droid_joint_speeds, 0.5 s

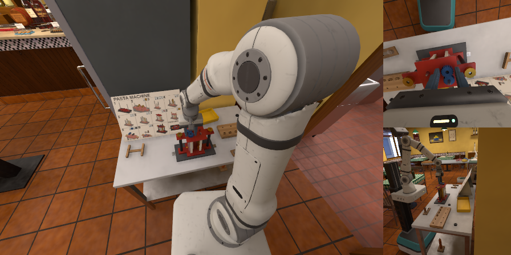R joints -20 9 126 0 46 15, 425 134 198, 0 0 -100, -9 100 0, 37. Torso joints 532. Base. Camera 2 147 721, 66 -3 -75, -4 -100 0

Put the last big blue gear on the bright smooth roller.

[0.00, -0.02, -0.02, 0.00, 0.04, 0.00, 0.87, 0.000, 0.000, 0.000, 0.000]
